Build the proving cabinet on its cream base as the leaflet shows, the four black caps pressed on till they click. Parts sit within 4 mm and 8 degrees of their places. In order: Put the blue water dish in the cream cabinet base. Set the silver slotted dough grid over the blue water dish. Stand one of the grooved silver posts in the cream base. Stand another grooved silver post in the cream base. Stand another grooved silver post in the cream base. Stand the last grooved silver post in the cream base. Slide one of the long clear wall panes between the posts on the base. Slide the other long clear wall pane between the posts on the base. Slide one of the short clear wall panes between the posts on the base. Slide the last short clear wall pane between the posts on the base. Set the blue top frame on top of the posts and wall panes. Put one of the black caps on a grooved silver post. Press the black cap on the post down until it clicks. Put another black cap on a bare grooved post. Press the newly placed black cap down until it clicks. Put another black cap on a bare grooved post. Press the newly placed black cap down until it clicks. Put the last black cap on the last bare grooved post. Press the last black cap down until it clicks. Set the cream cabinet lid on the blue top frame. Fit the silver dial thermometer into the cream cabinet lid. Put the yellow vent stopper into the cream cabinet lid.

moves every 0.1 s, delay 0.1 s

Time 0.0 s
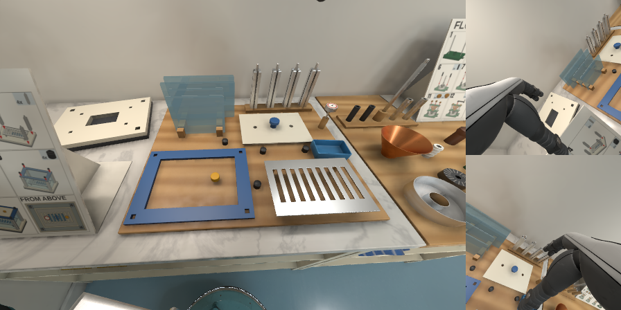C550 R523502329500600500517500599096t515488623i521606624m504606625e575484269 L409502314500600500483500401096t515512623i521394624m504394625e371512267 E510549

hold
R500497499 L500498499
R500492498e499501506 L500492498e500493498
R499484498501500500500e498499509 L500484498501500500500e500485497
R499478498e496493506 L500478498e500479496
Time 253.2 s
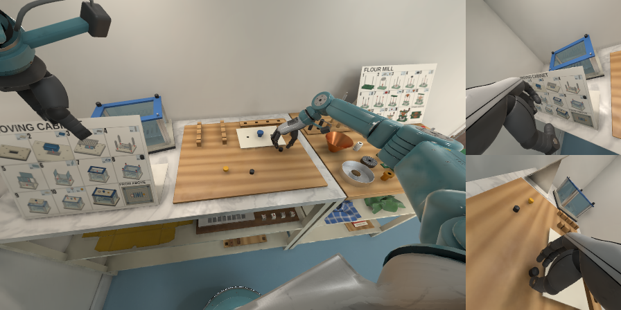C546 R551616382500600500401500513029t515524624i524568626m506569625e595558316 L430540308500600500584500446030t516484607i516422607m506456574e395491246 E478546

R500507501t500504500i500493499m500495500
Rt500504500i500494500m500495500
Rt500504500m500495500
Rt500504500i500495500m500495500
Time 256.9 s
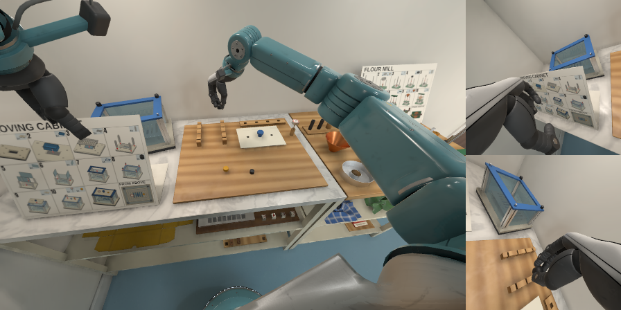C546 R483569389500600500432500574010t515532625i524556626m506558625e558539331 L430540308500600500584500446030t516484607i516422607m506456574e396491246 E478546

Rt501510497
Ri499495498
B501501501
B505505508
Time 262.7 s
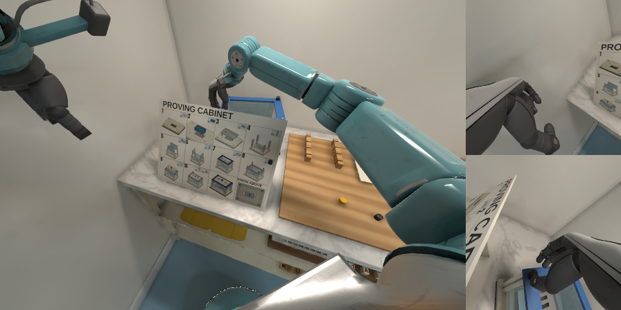C546 R483575391500600500433500574028t515524624i524568626m506568625e557541331 L430540308500600500584500446030t516484607i516422607m506456574e395491246 E478546

R494502509
R497503505
R499505502
R500507500
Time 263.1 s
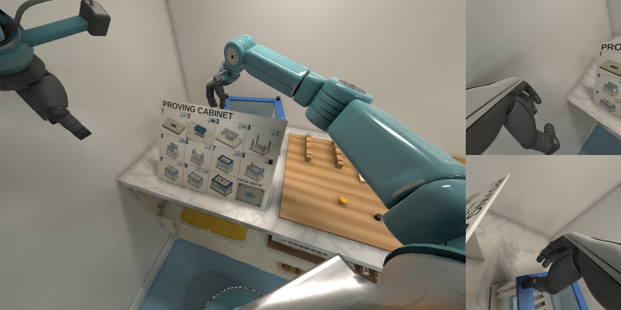C546 R481575395500600500433500574030t515524624i524569626m506569625e551541331 L430540308500600500584500446030t516484607i516422607m506456574e396491246 E478546

R500508499
R501511499
R501514500
hold
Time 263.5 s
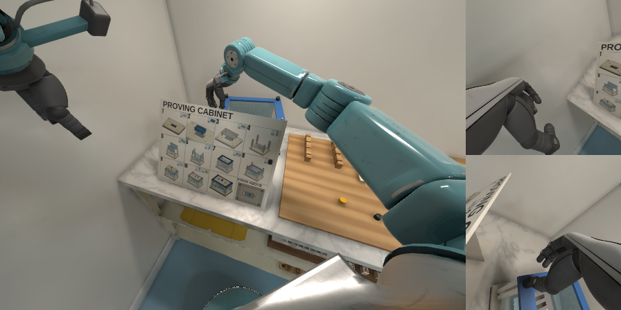C546 R481576395500600501433499574029t514525624i524569626m506569625e551542332 L430540308500600500584500446030t516484607i516422607m506456574e395491246 E478546

Rt501499501
R501513501t501498501
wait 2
R501509502t502497501
R500505502
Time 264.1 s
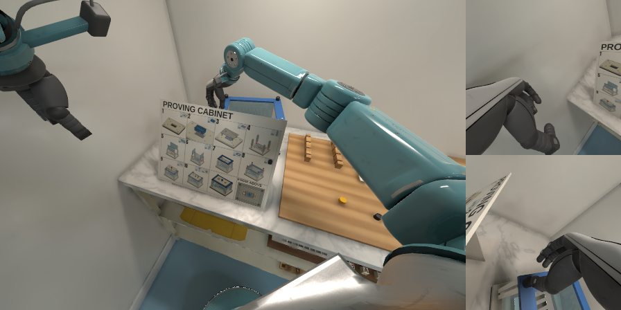C546 R481576395500600500433500574028t515526624i524569626m506569625e551542332 L430540308500600500584500446030t516484607i516422607m506456574e395492247 E478546

R500500502
R500495501t501496501i500501500m500502500
R500485500
R501477498500501500500t499500500i500501500
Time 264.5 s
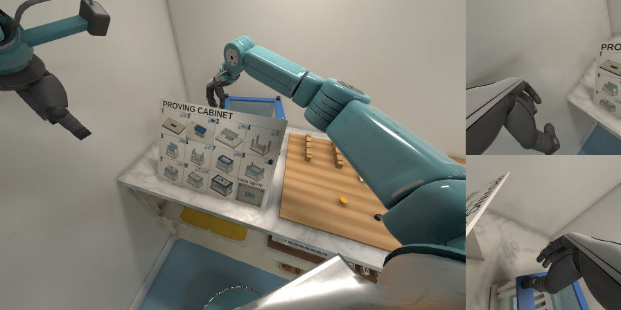C546 R481575395500600500433500574031t516523625i524569626m506569625e551541331 L430540308500600500584500446030t516484607i516422607m506456574e396491246 E478546

R506479490500502500500e512488500
R510487483500504500500t499502499
R513498481500505500500
R511505484500504500500
